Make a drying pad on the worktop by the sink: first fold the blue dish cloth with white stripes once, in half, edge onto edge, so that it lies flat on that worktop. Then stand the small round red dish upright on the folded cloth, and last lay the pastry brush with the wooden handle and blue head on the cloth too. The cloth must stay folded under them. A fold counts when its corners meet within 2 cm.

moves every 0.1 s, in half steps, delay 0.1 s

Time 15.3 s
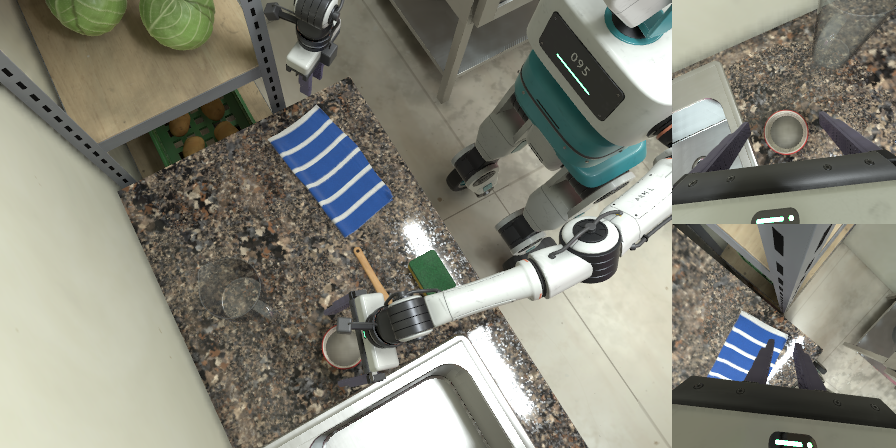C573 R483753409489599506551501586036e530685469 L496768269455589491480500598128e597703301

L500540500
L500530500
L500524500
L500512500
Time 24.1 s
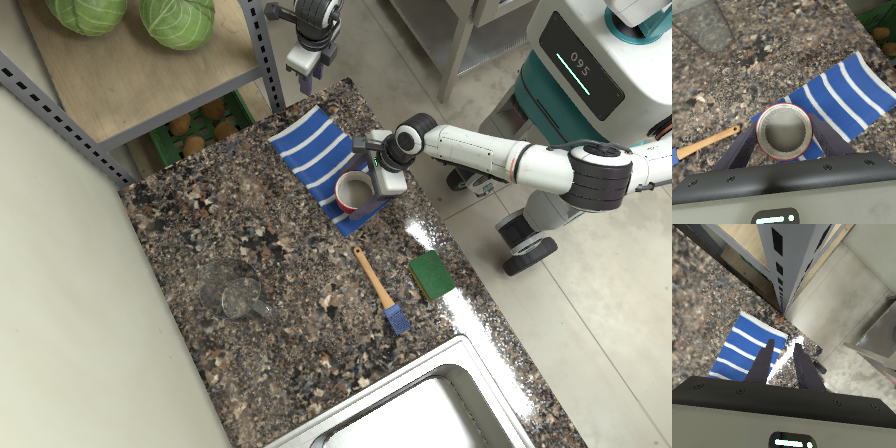C573 R483753409489599506551501586036e530685469 L503771351455588490479500598089e592680322

L500532500e492528490
L500524498500500500531
L500510500
hold
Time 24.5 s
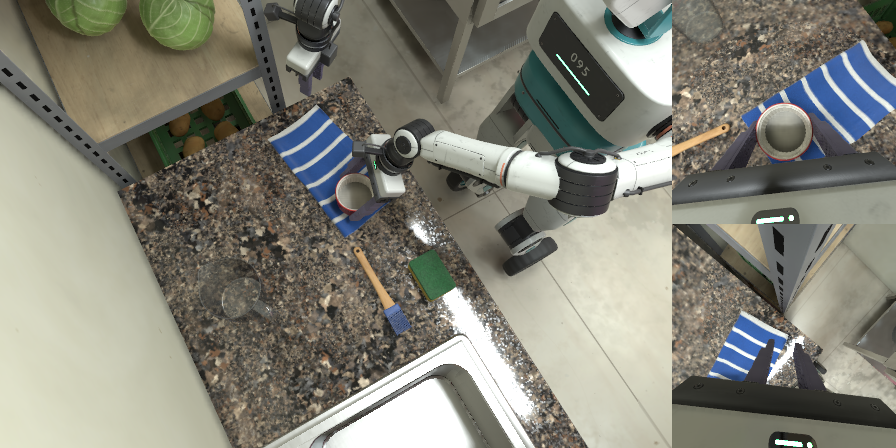C573 R483753409489599506551501586036e530685469 L503779351455589490479500598089e590685322

hold
hold
hold
hold
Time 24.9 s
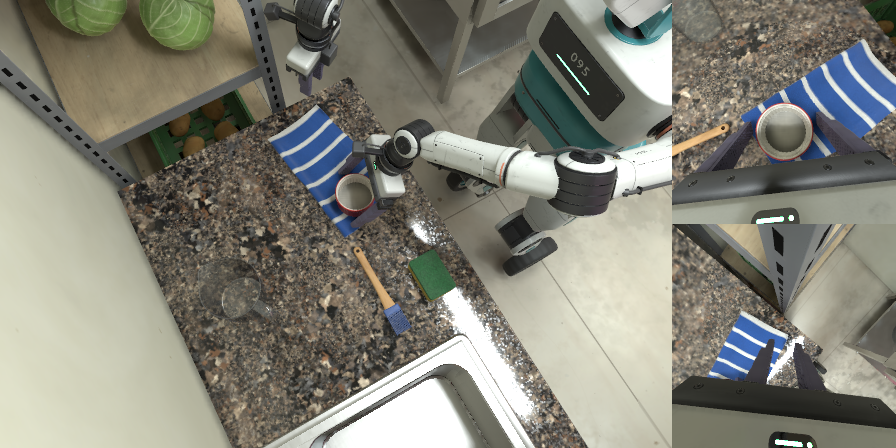C573 R483753409489599506551501586036e530685469 L503779352455589490479500598120e590685322

hold
L500478500
R501498502 L500452500
L500430498
R503498505 L502420492500502498491
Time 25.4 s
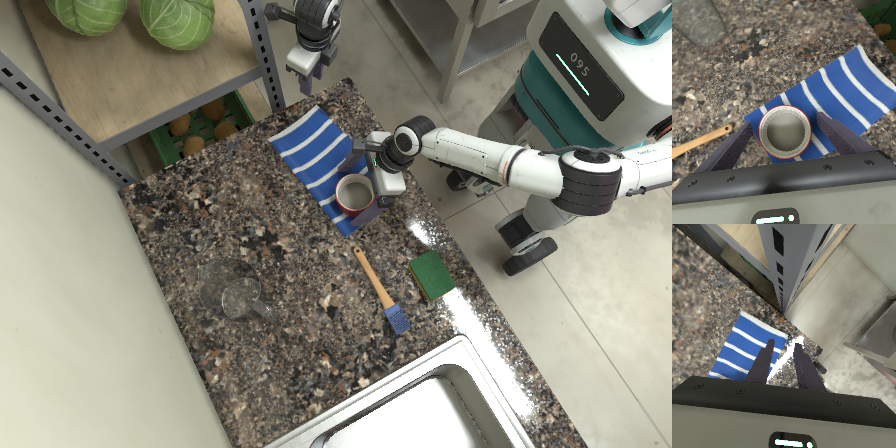C573 R483753409489599506551500586036e530685470 L503774352454588490479500598120e591683322

R504496507500498500500 L505416479500516498500
R506494510500496500500 L509420459502532499474
R508492510500494500500 L519428437505548497500
R510492511500492498500 L523434419505560497483
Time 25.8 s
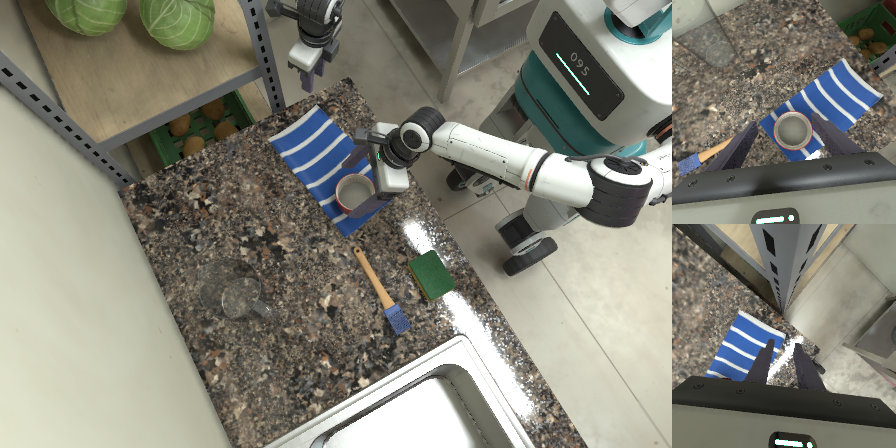C573 R484752411489599505549501587036e530685471 L504756347454589496491500600094e598677313

R509494512500490498500 L527454410505566497500
R509494514500490498500 L530480408504568499485
R507494512500492498500 L526510414507566506500
R506494510502494499500 L523534419507560512487
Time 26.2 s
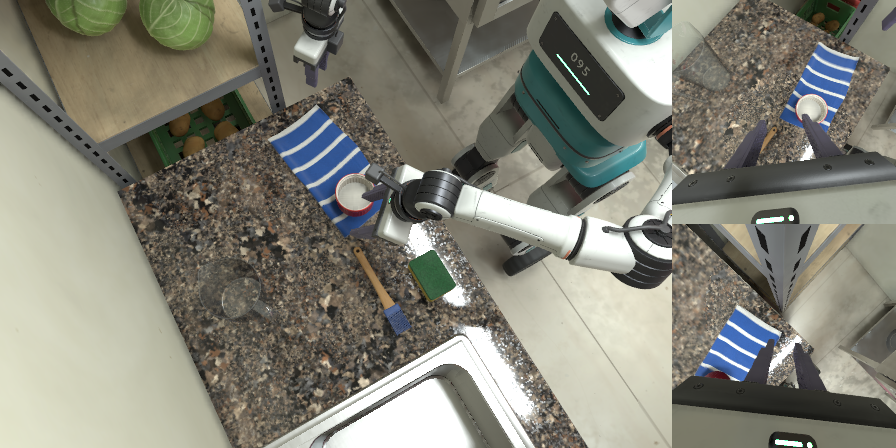C573 R486751414490599505543500590036e531685475 L510746328460589521537495593062e609686294

R506496508502494499500 L523556425507554516500
R506496508 L522566433507548516489
R504496507500496500500 L520568439505544513500
R503498507500496500500 L519564445506542512495
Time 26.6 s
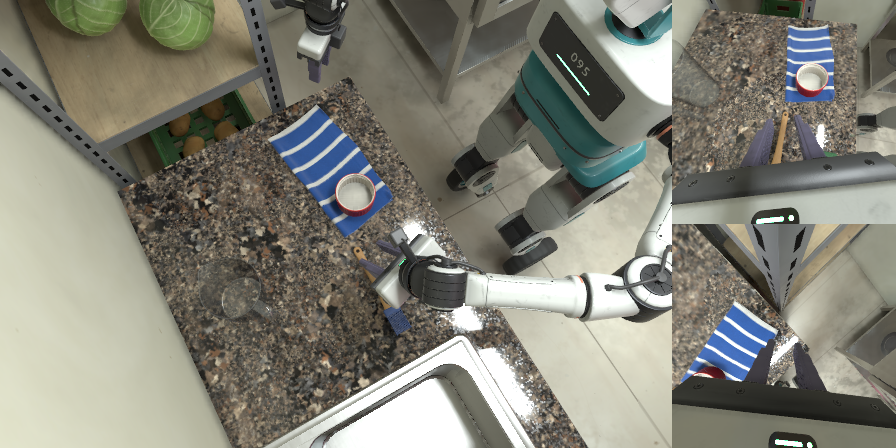C573 R488750415490599505540499592036e532685477 L515756311464583542572496569038e614702285

R503498505 L516552457504532509500
R501498504500498498500 L511536472503522507500
R501500502 L505516487
L501506496500504502500
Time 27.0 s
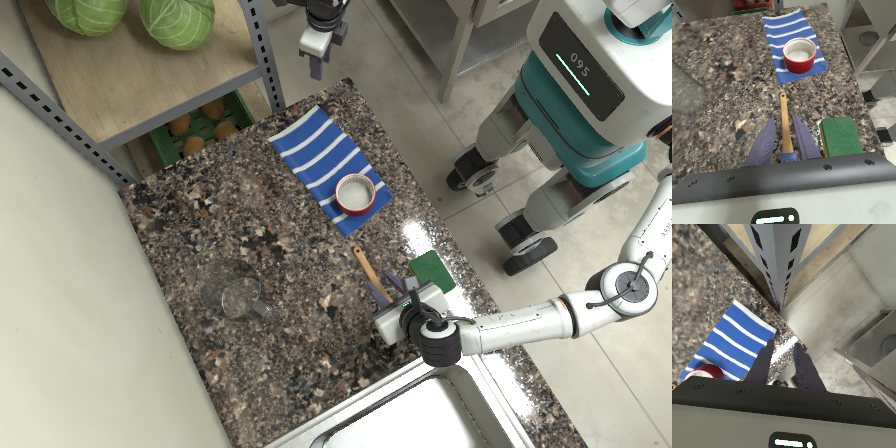C573 R488749416491599505537499593036e532685478 L519767301470579554587499550033e611712286

L500500500
hold
L500502500
L500520500
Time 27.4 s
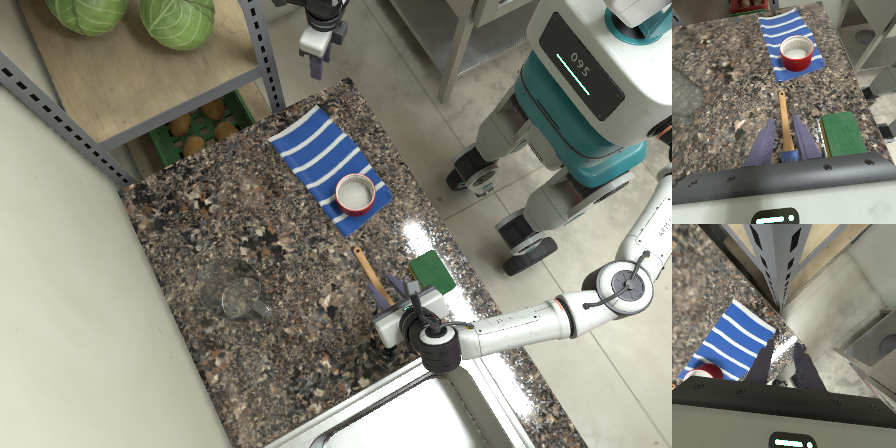C573 R488749416491599505537499593036e532685478 L519768301470579554588500548033e611713287

L500538500
L498546500
L498542500
L500534500
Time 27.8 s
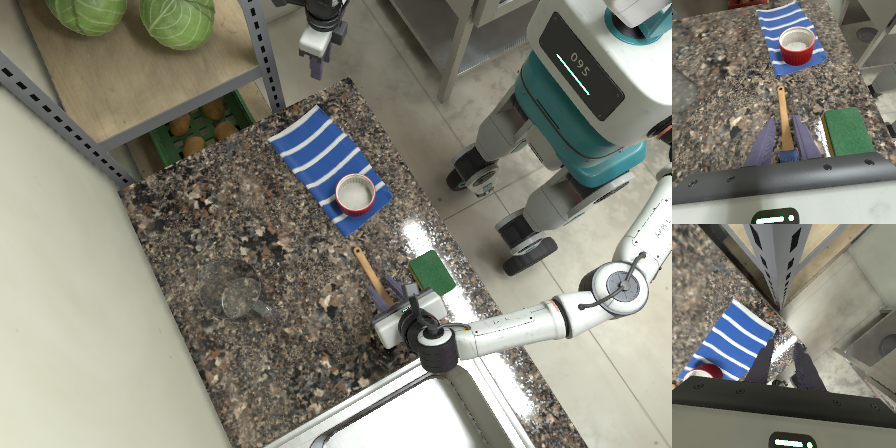C573 R488749416491599505537499593036e532685478 L519775301470579554588500548033e610716287

L500526498
L500514500
hold
hold
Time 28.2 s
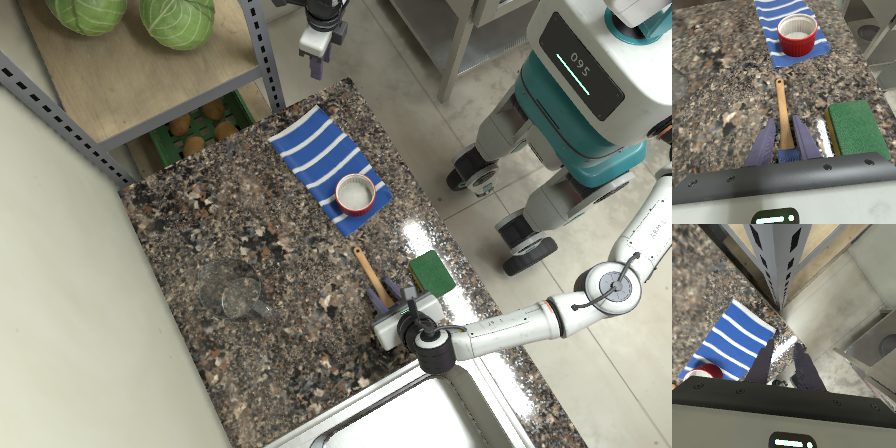C573 R488749416491599505537499593036e532685478 L519781301470579554588500548033e610719288

L500500498498500500467
hold
L500500500
hold
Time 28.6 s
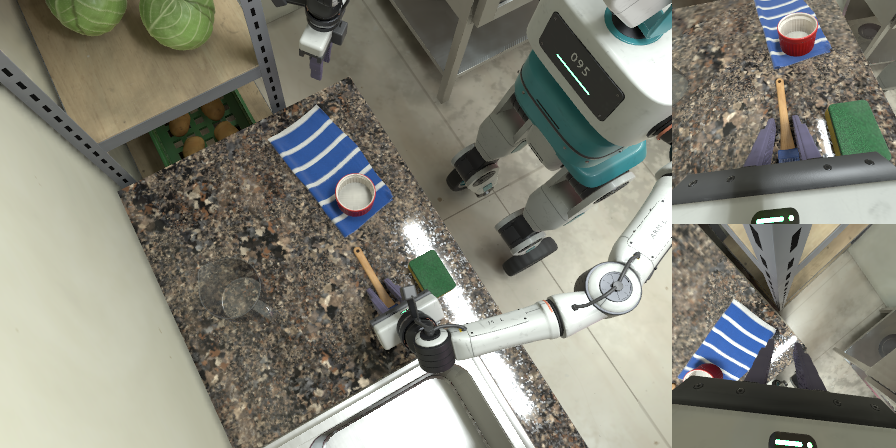C573 R488749416491599505537499593036e532685478 L519781301471579553588500548022e610719288

L500496500
L500486500
L500472500
L500462500
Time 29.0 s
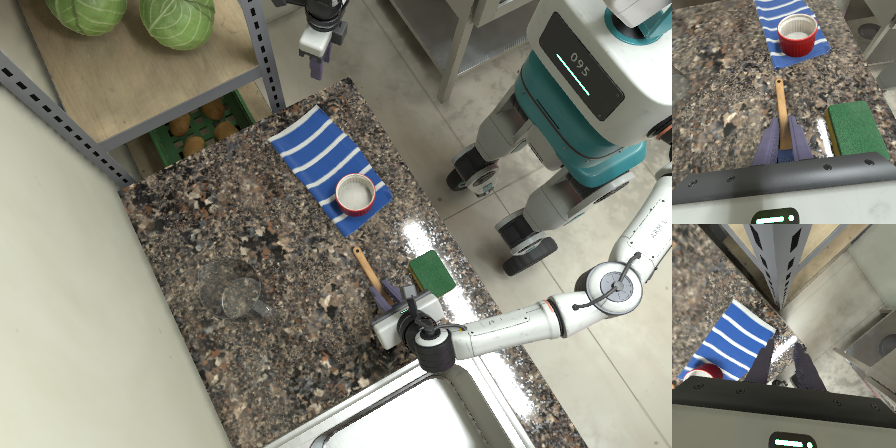C573 R488749416491599505537499593036e532685478 L519779301471579553588500548019e610718288

L500458500
L500462500
L500472500e502480499
L500486500
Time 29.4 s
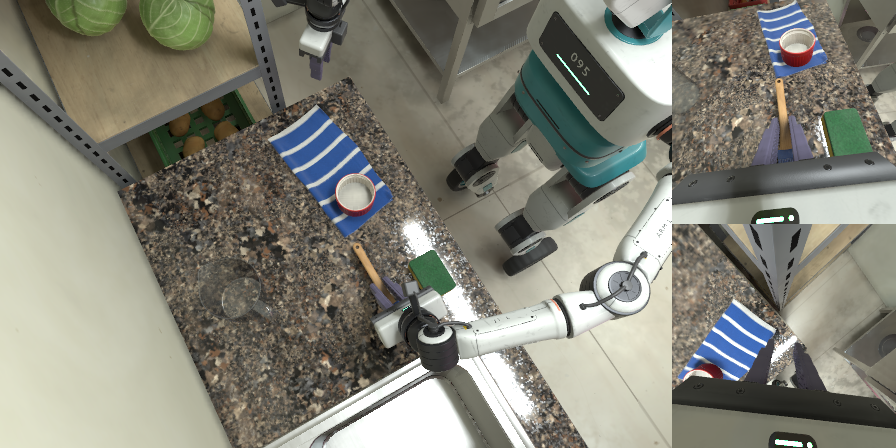C573 R488749417491599505537499593036e532685478 L519771301471579553588500548019e610714287

hold
hold
hold
L500478502
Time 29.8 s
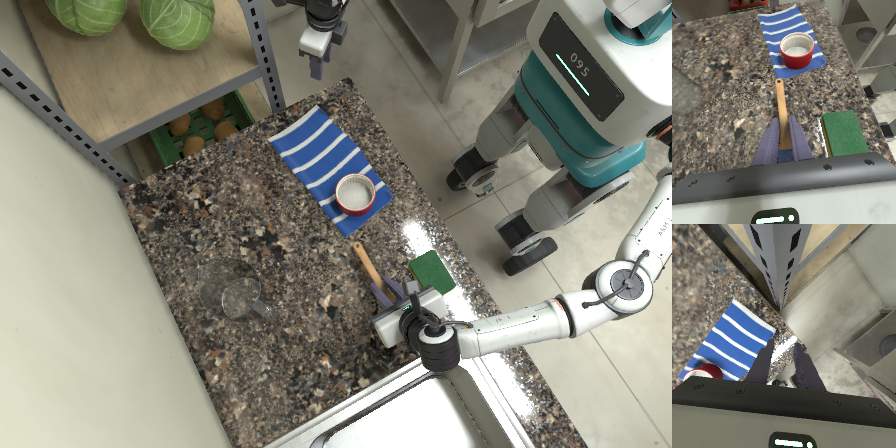C573 R488749416491599505537499593036e532685478 L519769301471579553588500548019e610713287

L498460508500498500500
L489458528500494500500
L479466555500488500500
L466478583500482500500
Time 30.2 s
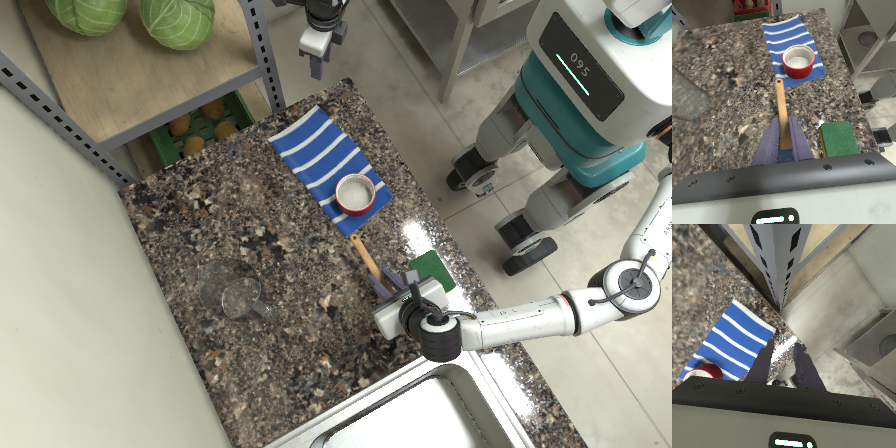C573 R488749416491599505537499593036e532685478 L517762305469579552586500551019e611709286

L460486602502478500500
L458492611502478500500
L456492611500476500500e476472523
L456494609500476500500e466466533
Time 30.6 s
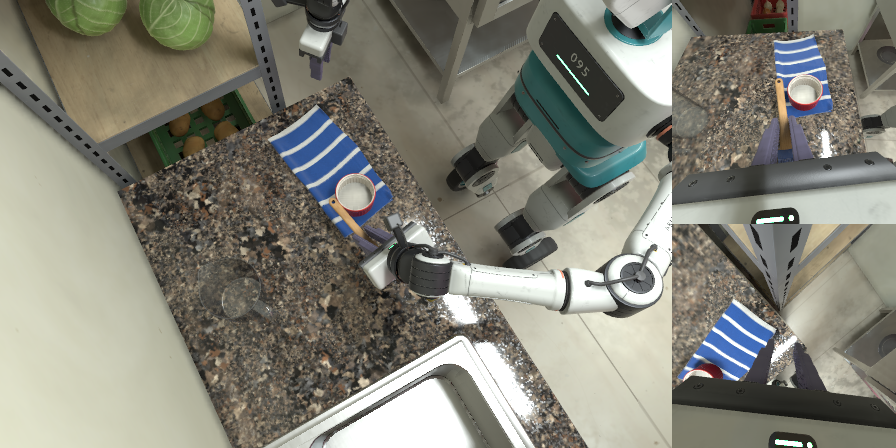C573 R488749416491599505537498593036e532685478 L508759328461579547577500564019e610705287

L457496607501478502500
L456500601501478502500
L457502595500478500500
L458502593500478500500
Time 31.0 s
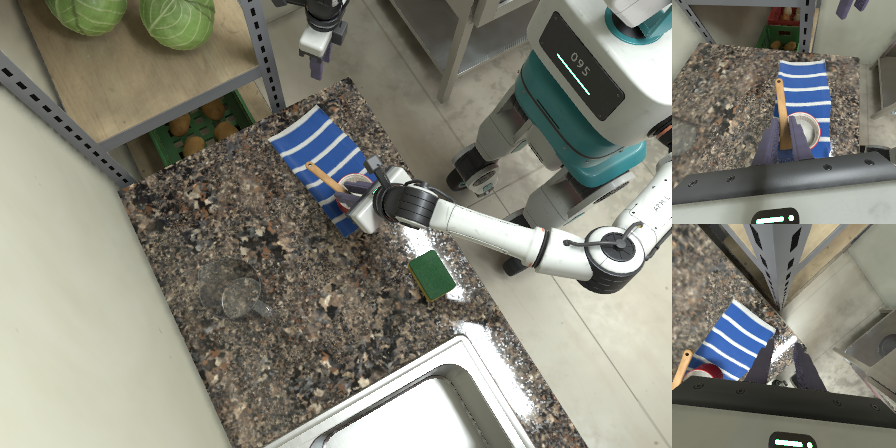C573 R488749416491599505537498593036e532685478 L499759351453579539565500576019e602699296

L458504593500480500500
L456504590500480500500
L457510589500480500500
L464522574500482502500
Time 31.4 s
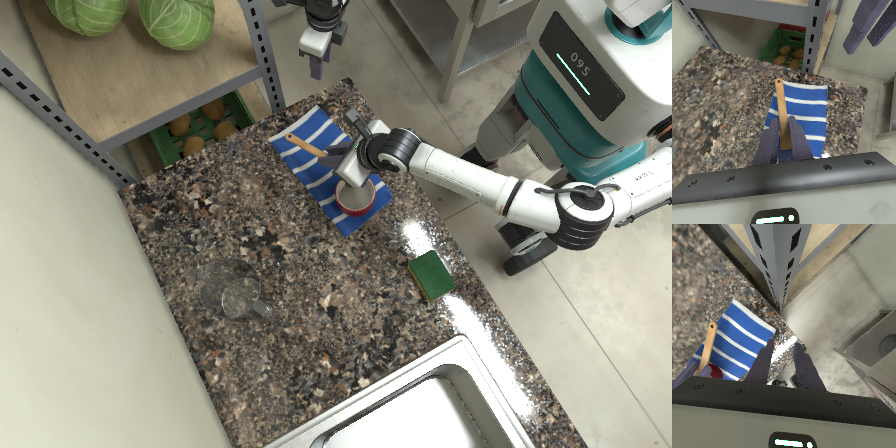C573 R488749416491599505537498593036e532685478 L490760371448580532552500585019e591695313

L475536556501486502500
L485552531e483518539
L493562511500498500500e489524522
R500500500 L500558502e494528507
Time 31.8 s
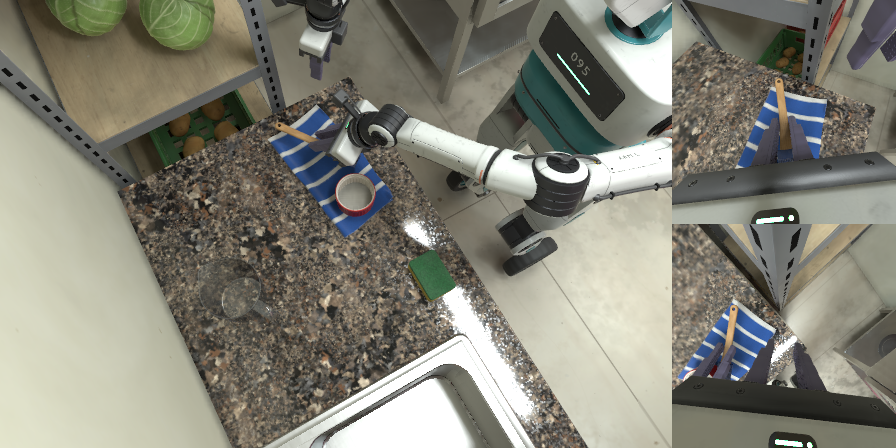C573 R488749417491599505537499593036e532685478 L485769382445579528545500589019e585697327

L500546500
L500534500
L500526498500500500517
L500514498
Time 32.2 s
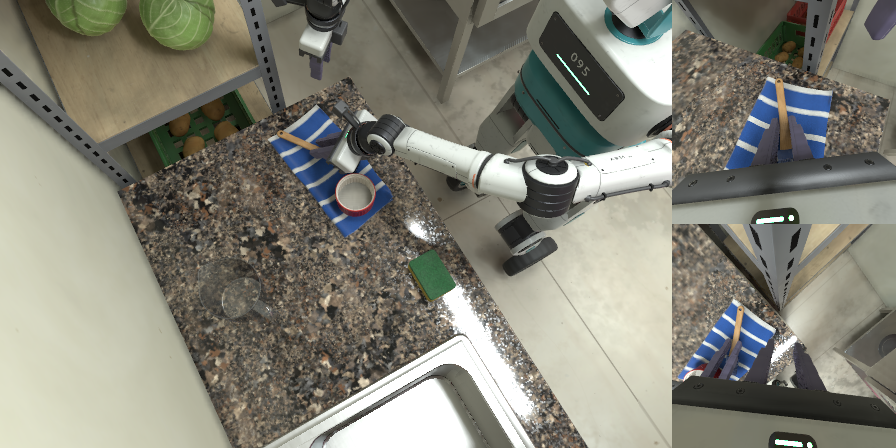C573 R488749417491599505537499593036e532685478 L485779382445579528545500589019e584702328

L500504500
hold
hold
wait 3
L500476500
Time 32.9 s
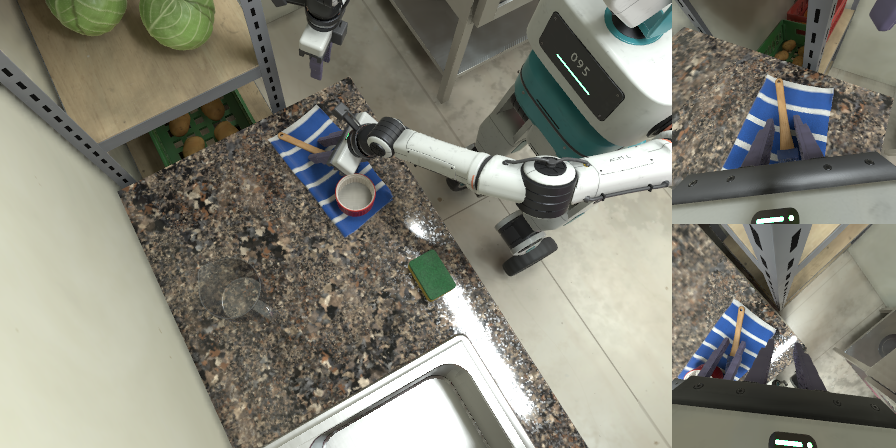C573 R488749417491599505537499593036e532685478 L485780382445579528545500589036e584704328

L500452500
L504430499
L513420499
L526412496
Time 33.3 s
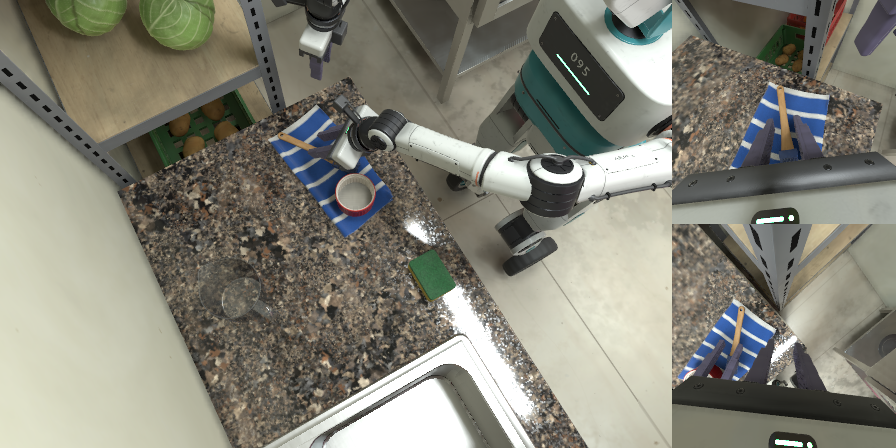C573 R488749417491599505537499593036e532685478 L485771382445579528545500589036e585698327

L540412495
L551416493
L552428496
L542446497
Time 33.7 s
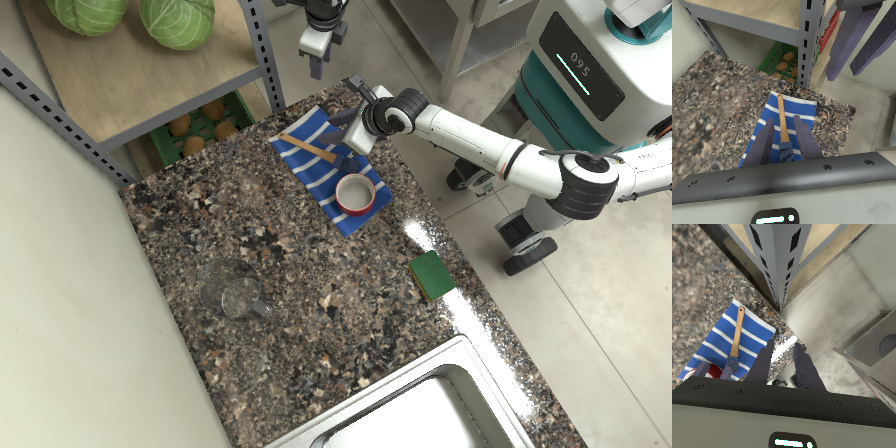C573 R488749417491599505537499593036e532685478 L493752381445579527545500589036e591684321

L528466496
L513484497
hold
hold
